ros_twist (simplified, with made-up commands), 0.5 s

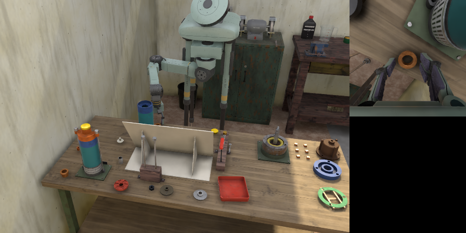R 508 -266 32, 0 0 -100, 50 -87 0, 60. Base. Camera 2136 208 1142, -83 -18 -53, -21 98 0

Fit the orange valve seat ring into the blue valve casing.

twist: {linear: {x: -0.001, y: -0.001, z: -0.008}, angular: {x: 0.00, y: 0.00, z: 0.00}}
gripper: {position: 0.044}
cmd_vel: {linear: {x: 0.000, y: 0.000}, angular: {z: 0.000}}
